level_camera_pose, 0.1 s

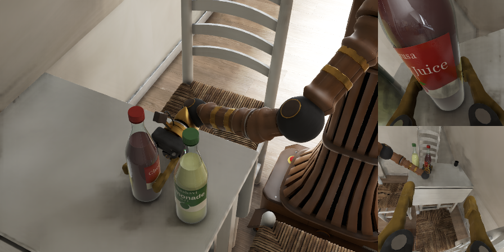R 184 540 1165, -62 33 -71, -74 7 67, 100. L -113 839 615, -58 16 -80, -81 1 58, 72. Camera 1684, -1 74 68, 100 1 0
R546635541438533429426507567100 L472710404442516420419501558072

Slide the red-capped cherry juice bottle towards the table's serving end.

L472710404443515420419500558063
